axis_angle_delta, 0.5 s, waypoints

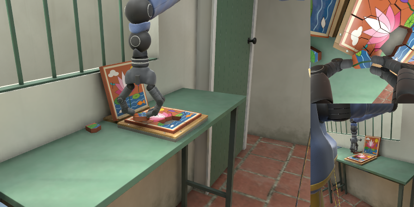R 731 -239 865, 2 1 -100, -96 26 -1, 44, tips 0 -35 160, 15 31 160, -15 31 160. Base. Camera 753 712 1189, -7 -96 -28, -100 8 -2

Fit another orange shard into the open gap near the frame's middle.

position: -10.8 -3.8 -0.3; rotation: 0.02 0.03 -1.00 41.2; gripper: 2.9; thumb: 0.0 0.8 -0.3; index: 0.0 -0.6 -0.2; middle: 0.0 -0.6 -0.2
base: 0.0 0.0 0.0
